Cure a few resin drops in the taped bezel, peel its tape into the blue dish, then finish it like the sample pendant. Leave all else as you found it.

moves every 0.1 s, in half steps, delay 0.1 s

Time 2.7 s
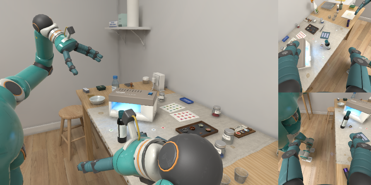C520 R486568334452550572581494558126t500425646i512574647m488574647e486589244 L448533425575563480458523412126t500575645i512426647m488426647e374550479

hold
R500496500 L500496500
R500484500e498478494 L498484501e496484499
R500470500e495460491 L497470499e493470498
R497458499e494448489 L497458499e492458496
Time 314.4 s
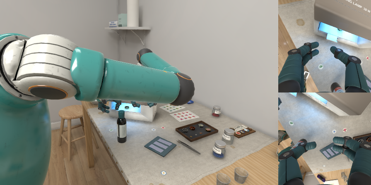C520 R507586440500600500596500528039t500471630i512527631m488527631e528541370 L466596456519583553598481496029t500524646i512477647m488477647e385536449

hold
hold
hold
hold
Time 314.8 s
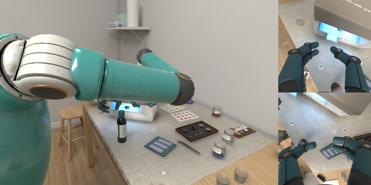C520 R507586440500600500596500528039t500471630i512527631m488527631e528541370 L466596456519583553598481496029t500524646i512477647m488477647e385536449

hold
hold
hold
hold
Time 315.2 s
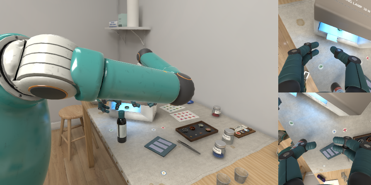C520 R507586440500600500596500528039t500471630i512527631m488527631e528541370 L466596456519583553598481496029t500524646i512477647m488477647e385536449

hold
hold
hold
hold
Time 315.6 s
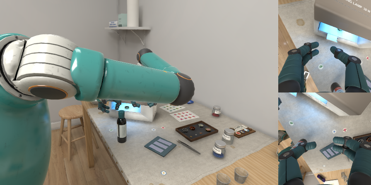C520 R507586440500600500596500528039t500471630i512527631m488527631e528541370 L466596456519583553598481496029t500524646i512477647m488477647e385536449

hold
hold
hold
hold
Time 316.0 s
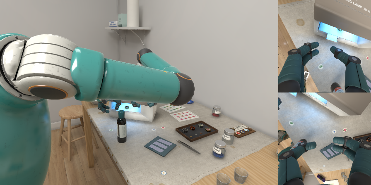C520 R507586440500600500596500528039t500471630i512527631m488527631e528541370 L466596456519583553598481496029t500524646i512477647m488477647e385536449

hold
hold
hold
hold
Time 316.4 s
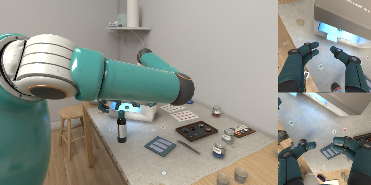C520 R507586440500600500596500528039t500471630i512527631m488527631e528541370 L466596456519583553598481496029t500524646i512477647m488477647e385536449

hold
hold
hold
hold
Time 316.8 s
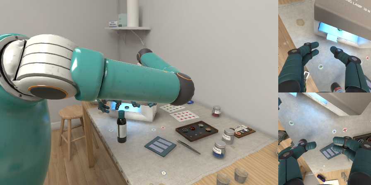C520 R507586440500600500596500528039t500471630i512527631m488527631e528541370 L466596456519583553598481496029t500524646i512477647m488477647e385536449

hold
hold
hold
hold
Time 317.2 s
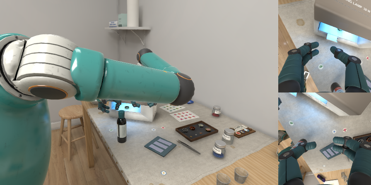C520 R507586440500600500596500528039t500471630i512527631m488527631e528541370 L466596456519583553598481496029t500524646i512477647m488477647e385536449

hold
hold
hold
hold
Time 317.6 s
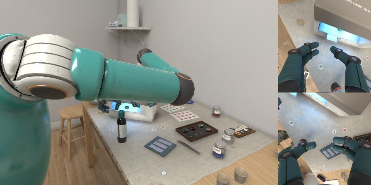C520 R507586440500600500596500528039t500471630i512527631m488527631e528541370 L466596456519583553598481496029t500524646i512477647m488477647e385536449

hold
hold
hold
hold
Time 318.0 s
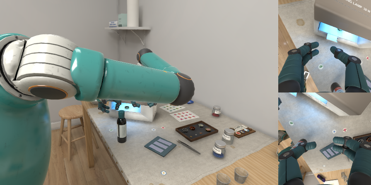C520 R507586440500600500596500528039t500471630i512527631m488527631e528541370 L466596456519583553598481496029t500524646i512477647m488477647e385536449

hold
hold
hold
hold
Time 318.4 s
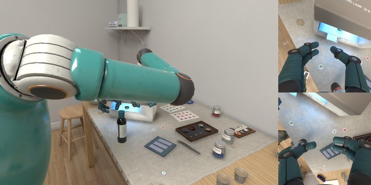C520 R507586440500600500596500528039t500471630i512527631m488527631e528541370 L466596456519583553598481496029t500524646i512477647m488477647e385536449

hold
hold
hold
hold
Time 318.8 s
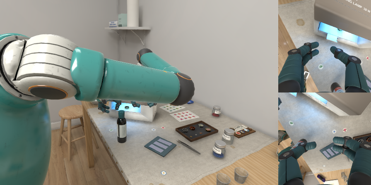C520 R507586440500600500596500528039t500471630i512527631m488527631e528541370 L466596456519583553598481496029t500524646i512477647m488477647e385536449

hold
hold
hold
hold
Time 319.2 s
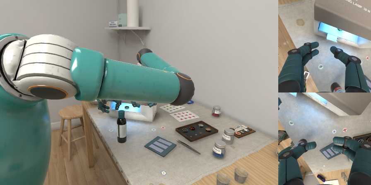C520 R507586440500600500596500528039t500471630i512527631m488527631e528541370 L466596456519583553598481496029t500524646i512477647m488477647e385536449

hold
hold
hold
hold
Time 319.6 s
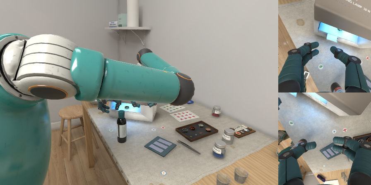C520 R507586440500600500596500528039t500471630i512527631m488527631e528541370 L466596456519583553598481496029t500524646i512477647m488477647e385536449

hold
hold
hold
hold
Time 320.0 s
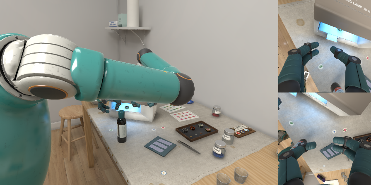C520 R507586440500600500596500528039t500471630i512527631m488527631e528541370 L466596456519583553598481496029t500524646i512477647m488477647e385536449

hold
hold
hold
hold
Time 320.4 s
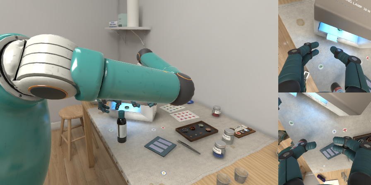C520 R507586440500600500596500528039t500471630i512527631m488527631e528541370 L466596456519583553598481496029t500524646i512477647m488477647e385536449

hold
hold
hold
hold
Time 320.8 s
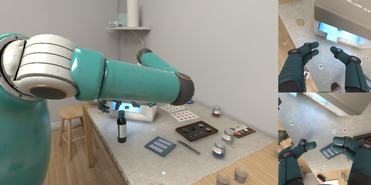C520 R507586440500600500596500528039t500471630i512527631m488527631e528541370 L466596456519583553598481496029t500524646i512477647m488477647e385536449

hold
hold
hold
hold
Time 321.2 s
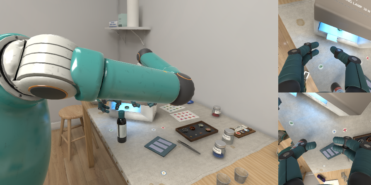C520 R507586440500600500596500528039t500471630i512527631m488527631e528541370 L466596456519583553598481496029t500524646i512477647m488477647e385536449

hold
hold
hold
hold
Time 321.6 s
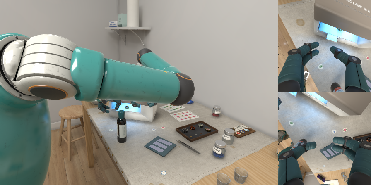C520 R507586440500600500596500528039t500471630i512527631m488527631e528541370 L466596456519583553598481496029t500524646i512477647m488477647e385536449

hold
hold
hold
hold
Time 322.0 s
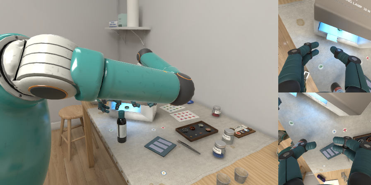C520 R507586440500600500596500528039t500471630i512527631m488527631e528541370 L466596456519583553598481496029t500524646i512477647m488477647e385536449

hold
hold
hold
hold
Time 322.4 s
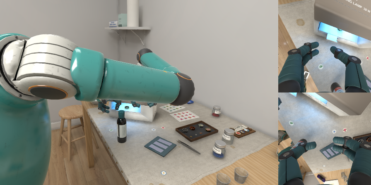C520 R507586440500600500596500528039t500471630i512527631m488527631e528541370 L466596456519583553598481496029t500524646i512477647m488477647e385536449

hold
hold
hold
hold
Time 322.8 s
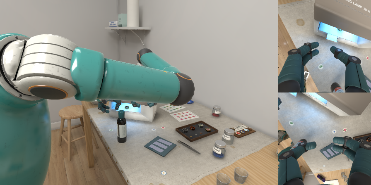C520 R507586440500600500596500528039t500471630i512527631m488527631e528541370 L466596456519583553598481496029t500524646i512477647m488477647e385536449

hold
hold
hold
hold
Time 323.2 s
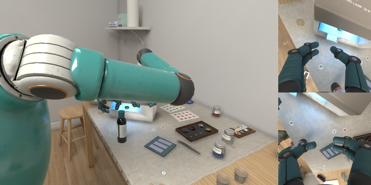C520 R507586440500600500596500528039t500471630i512527631m488527631e528541370 L466596456519583553598481496029t500524646i512477647m488477647e385536449

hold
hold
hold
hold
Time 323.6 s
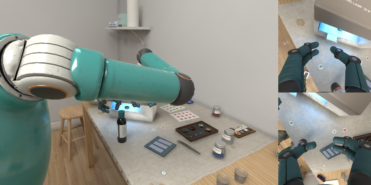C520 R507586440500600500596500528039t500471630i512527631m488527631e528541370 L466596456519583553598481496029t500524646i512477647m488477647e385536449

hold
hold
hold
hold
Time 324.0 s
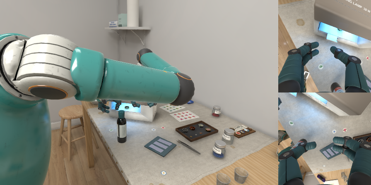C520 R507586440500600500596500528039t500471630i512527631m488527631e528541370 L466596456519583553598481496029t500524646i512477647m488477647e385536449

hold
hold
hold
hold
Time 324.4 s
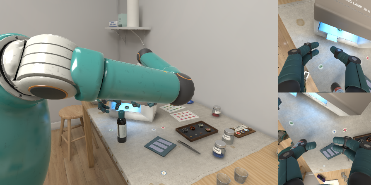C520 R507586440500600500596500528039t500471630i512527631m488527631e528541370 L466596456519583553598481496029t500524646i512477647m488477647e385536449

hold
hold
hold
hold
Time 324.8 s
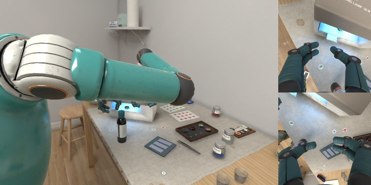C520 R507586440500600500596500528039t500471630i512527631m488527631e528541370 L466596456519583553598481496029t500524646i512477647m488477647e385536449

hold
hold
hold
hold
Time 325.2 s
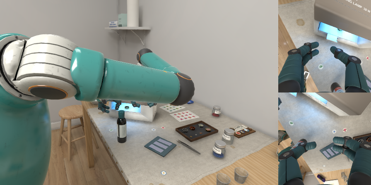C520 R507586440500600500596500528039t500471630i512527631m488527631e528541370 L466596456519583553598481496029t500524646i512477647m488477647e385536449

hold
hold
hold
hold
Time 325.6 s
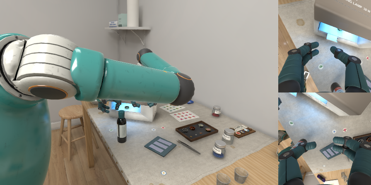C520 R507586440500600500596500528039t500471630i512527631m488527631e528541370 L466596456519583553598481496029t500524646i512477647m488477647e385536449

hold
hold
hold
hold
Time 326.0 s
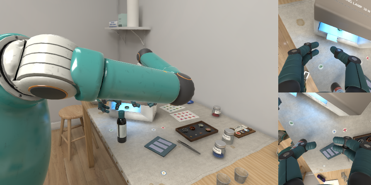C520 R507586440500600500596500528039t500471630i512527631m488527631e528541370 L466596456519583553598481496029t500524646i512477647m488477647e385536449

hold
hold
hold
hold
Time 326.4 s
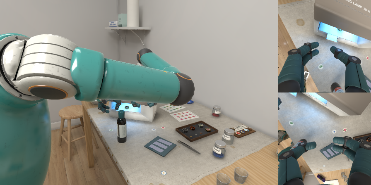C520 R507586440500600500596500528039t500471630i512527631m488527631e528541370 L466596456519583553598481496029t500524646i512477647m488477647e385536449

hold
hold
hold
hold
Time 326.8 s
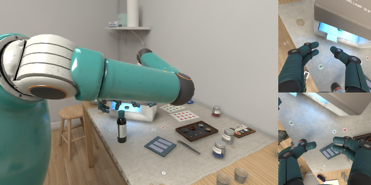C520 R507586440500600500596500528039t500471630i512527631m488527631e528541370 L466596456519583553598481496029t500524646i512477647m488477647e385536449

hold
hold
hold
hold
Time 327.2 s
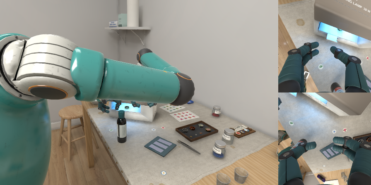C520 R507586440500600500596500528039t500471630i512527631m488527631e528541370 L466596456519583553598481496029t500524646i512477647m488477647e385536449

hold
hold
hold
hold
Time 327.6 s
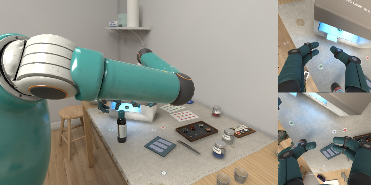C520 R507586440500600500596500528039t500471630i512527631m488527631e528541370 L466596456519583553598481496029t500524646i512477647m488477647e385536449

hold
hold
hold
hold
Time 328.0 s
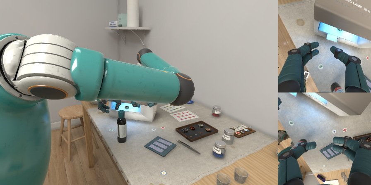C520 R507586440500600500596500528039t500471630i512527631m488527631e528541370 L466596456519583553598481496029t500524646i512477647m488477647e385536449

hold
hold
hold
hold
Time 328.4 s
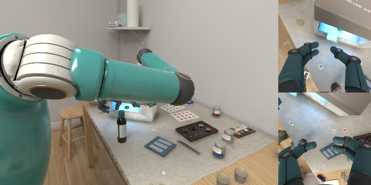C520 R507586440500600500596500528039t500471630i512527631m488527631e528541370 L466596456519583553598481496029t500524646i512477647m488477647e385536449

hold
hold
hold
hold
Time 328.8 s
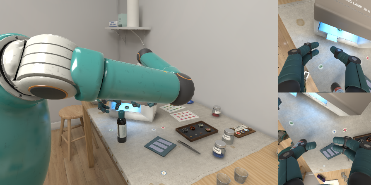C520 R507586440500600500596500528039t500471630i512527631m488527631e528541370 L466596456519583553598481496029t500524646i512477647m488477647e385536449

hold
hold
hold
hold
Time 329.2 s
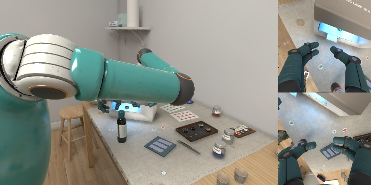C520 R507586440500600500596500528039t500471630i512527631m488527631e528541370 L466596456519583553598481496029t500524646i512477647m488477647e385536449

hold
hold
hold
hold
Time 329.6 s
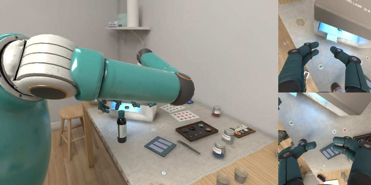C520 R507586440500600500596500528039t500471630i512527631m488527631e528541370 L466596456519583553598481496029t500524646i512477647m488477647e385536449

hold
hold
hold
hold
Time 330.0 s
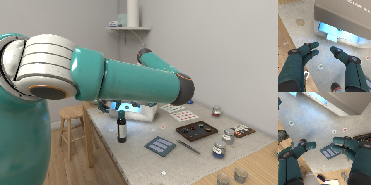C520 R507586440500600500596500528039t500471630i512527631m488527631e528541370 L466596456519583553598481496029t500524646i512477647m488477647e385536449

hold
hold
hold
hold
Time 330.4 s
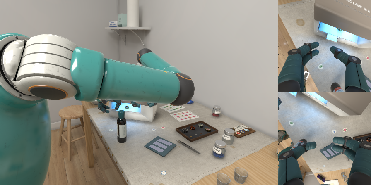C520 R507586440500600500596500528039t500471630i512527631m488527631e528541370 L466596456519583553598481496029t500524646i512477647m488477647e385536449

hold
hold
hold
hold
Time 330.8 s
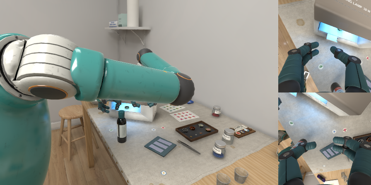C520 R507586440500600500596500528039t500471630i512527631m488527631e528541370 L466596456519583553598481496029t500524646i512477647m488477647e385536449

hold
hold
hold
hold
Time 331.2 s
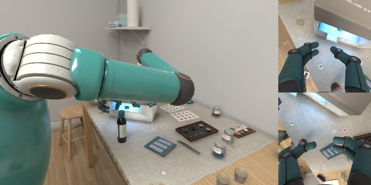C520 R507586440500600500596500528039t500471630i512527631m488527631e528541370 L466596456519583553598481496029t500524646i512477647m488477647e385536449

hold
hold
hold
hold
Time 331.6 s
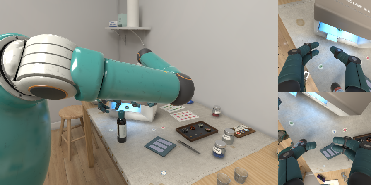C520 R507586440500600500596500528039t500471630i512527631m488527631e528541370 L466596456519583553598481496029t500524646i512477647m488477647e385536449

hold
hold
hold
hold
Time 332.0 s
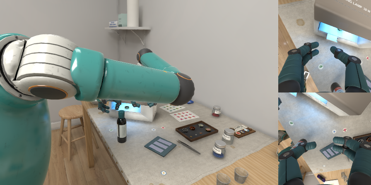C520 R507586440500600500596500528039t500471630i512527631m488527631e528541370 L466596456519583553598481496029t500524646i512477647m488477647e385536449

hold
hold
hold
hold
